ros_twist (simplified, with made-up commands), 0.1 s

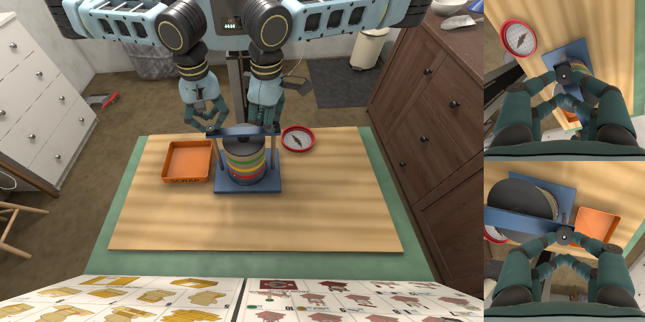R 451 -93 1021, 0 0 -100, 23 -97 0, 19, tips 19 -17 130, 19 18 130, -19 5 126, -19 -5 126. L 462 50 1021, 0 0 -100, 93 -38 0, 19, tips 19 17 130, 19 -18 131, -19 -5 126, -19 5 126. Base. Camera 853 37 1404, -58 -9 -81, -3 100 -9

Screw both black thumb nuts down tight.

right_twist: {linear: {x: 0.016, y: 0.035, z: -0.001}, angular: {x: 0.03, y: 0.01, z: -2.17}}
right_gripper: {position: 0.004}
right_thumb: {thumb_x: 0.000, thumb_y: 0.000, thumb_z: 0.000}
right_index: {index_x: 0.000, index_y: 0.000, index_z: 0.000}
right_middle: {middle_x: 0.000, middle_y: 0.000, middle_z: 0.000}
right_ring: {ring_x: 0.000, ring_y: 0.000, ring_z: 0.000}
left_twist: {linear: {x: -0.028, y: 0.032, z: -0.001}, angular: {x: 0.08, y: -0.02, z: -2.16}}
left_gripper: {position: 0.004}
left_thumb: {thumb_x: 0.000, thumb_y: 0.000, thumb_z: 0.000}
left_index: {index_x: 0.000, index_y: 0.000, index_z: 0.000}
left_middle: {middle_x: 0.000, middle_y: 0.000, middle_z: 0.000}
left_ring: {ring_x: 0.000, ring_y: 0.000, ring_z: 0.000}
cmd_vel: {linear: {x: 0.000, y: 0.000}, angular: {z: 0.00}}
